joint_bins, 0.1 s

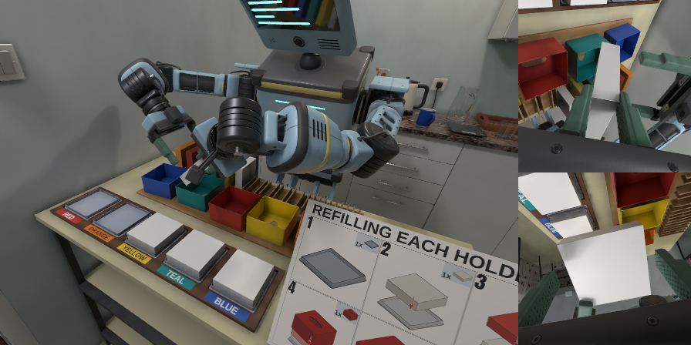R joints 125 57 -92 101 -49 64 127, 501 -173 1062, -1 71 -71, -100 -1 1, 110. L joints 110 3 -62 52 115 -91 42, 548 -81 1076, -38 -66 -65, 0 -70 71, 28. Torso joints 418. Base. Camera 948 252 1339, -78 -38 -49, -47 88 5

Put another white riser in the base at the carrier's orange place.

126 125 128 125 130 130 124 255 128 128 128 128 128 128 128 53 128 128 128 128
